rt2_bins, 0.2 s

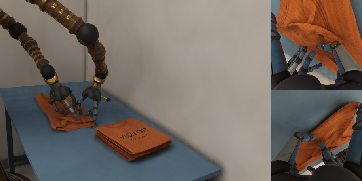R 413 -446 828, -34 21 -92, -77 49 40, 21, tips 0 -20 179, 146 0 158, 0 21 178, -146 0 158. L 347 -375 851, 37 -23 -90, -76 48 -44, 22, tips 0 21 179, 146 0 157, 0 -21 179, -146 0 158. Base. Camera -888 -1378 1489, 87 39 -30, 43 -90 7

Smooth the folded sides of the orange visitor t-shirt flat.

0 128 128 128 128 128 128 216 128 128 128 128 128 128 128 128 128 128 128 128 127 128 126 128 128 128 226 128 128 128 128 128 128 128 128 128 128 128 128 128 128 128
